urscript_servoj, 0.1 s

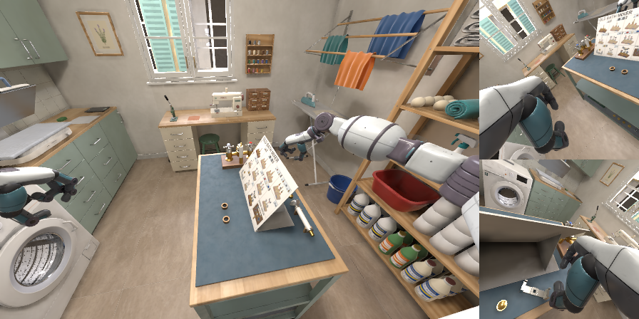R joints 80 60 -75 78 102 -56 -36, 764 -415 202, 0 1 -100, 69 72 0, 18, tips 24 31 134, 26 86 135, 9 54 93. L joints 100 96 -85 130 83 -60 19, 483 421 343, -1 0 -100, -95 30 1, 17, tips 24 -32 133, 25 -85 135, 8 -54 93. Torso joints 561. Base. Camera 125 -16 706, 79 -15 -59, -18 -98 0
servoj([1.4045, 1.0513, -1.3040, 1.3672, 1.7867, -0.9764, -0.6274]) # right
rq_move(216) # right
set_thumb([0.024, 0.031, 0.134]) # right
set_index([0.026, 0.086, 0.135]) # right
set_middle([0.009, 0.054, 0.093]) # right
servoj([1.7459, 1.6781, -1.4848, 2.2637, 1.4492, -1.0420, 0.3236]) # left
rq_move(219) # left
set_thumb([0.024, -0.032, 0.133]) # left
set_index([0.025, -0.085, 0.135]) # left
set_middle([0.008, -0.054, 0.093]) # left
set_torso([0.561])
set_base([0.000, 0.000, 0.0000])

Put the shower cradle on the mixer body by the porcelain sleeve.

servoj([1.3438, 1.0145, -1.3212, 1.2945, 1.8490, -0.9431, -0.7841]) # right
set_middle([0.008, 0.054, 0.093]) # right
rq_move(218) # left
set_thumb([0.024, -0.033, 0.133]) # left
set_middle([0.009, -0.054, 0.092]) # left
set_base([0.000, 0.000, -0.0002])
